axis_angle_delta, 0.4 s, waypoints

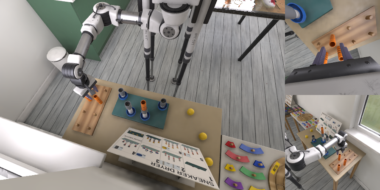R 585 -391 146, 0 0 -100, 94 -34 0, 46. Base. Camera 853 -4 815, -41 -13 -90, -19 98 -6

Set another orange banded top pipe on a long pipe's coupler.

position: 0.0 0.0 -5.5
base: 0.0 0.0 0.0
